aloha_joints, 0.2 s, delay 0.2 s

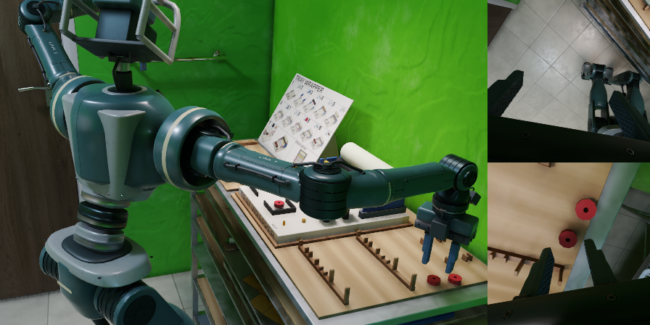R joints 68 94 -70 71 -88 89 -23, 319 -675 65, 0 0 -100, 0 -100 0, 40. L joints 2 134 10 94 135 -96 10, 357 412 328, 0 0 -100, 0 -100 0, 110. Torso joints 356. Base. Camera -633 -933 640, 71 60 -37, 66 -75 3
[0.035, 2.333, 0.181, 1.644, 2.353, -1.683, 0.179, 1.00, 1.196, 1.638, -1.223, 1.232, -1.537, 1.553, -0.400, 0.36, 0.356, 0.000, 0.000, 0.000]

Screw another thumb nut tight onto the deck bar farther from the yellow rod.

[0.035, 2.333, 0.181, 1.644, 2.353, -1.684, 0.179, 1.00, 1.142, 1.629, -1.274, 1.231, -1.502, 1.454, -0.397, 0.36, 0.356, 0.000, 0.000, 0.000]
